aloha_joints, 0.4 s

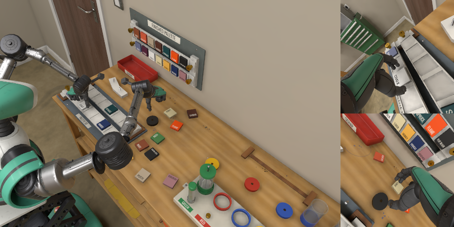R joints 128 33 -113 80 94 -52 31, 677 -117 103, 0 0 -100, 96 29 0, 59, tips 15 10 124, 24 84 126, 7 84 125, -10 41 66, -21 39 60. L joints 140 30 -121 113 103 -104 160, 451 168 63, 0 0 -100, -1 -100 0, 58, tips 15 -11 124, 23 -85 126, 6 -85 125, -10 -41 61, -21 -40 55. Torso joints 159. Base. Camera 103 -862 1042, 46 50 -73, 74 -68 -1
[2.446, 0.526, -2.120, 1.974, 1.797, -1.814, 2.789, 0.61, 0.015, -0.011, 0.124, 0.023, -0.085, 0.126, 0.006, -0.085, 0.125, -0.010, -0.041, 0.061, -0.021, -0.040, 0.055, 2.242, 0.583, -1.977, 1.396, 1.636, -0.909, 0.545, 0.61, 0.015, 0.010, 0.124, 0.024, 0.084, 0.126, 0.007, 0.084, 0.125, -0.010, 0.041, 0.066, -0.021, 0.039, 0.060, 0.159, 0.000, 0.000, 0.000]

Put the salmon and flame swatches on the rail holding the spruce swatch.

[2.422, 0.455, -2.112, 1.743, 1.652, -1.752, 2.395, 0.59, 0.015, -0.011, 0.124, 0.023, -0.084, 0.126, 0.006, -0.083, 0.126, -0.010, -0.040, 0.066, -0.021, -0.039, 0.059, 2.238, 0.580, -1.979, 1.392, 1.636, -0.906, 0.546, 0.61, 0.015, 0.010, 0.124, 0.024, 0.084, 0.126, 0.007, 0.084, 0.125, -0.010, 0.041, 0.066, -0.021, 0.039, 0.060, 0.161, 0.000, 0.000, 0.000]
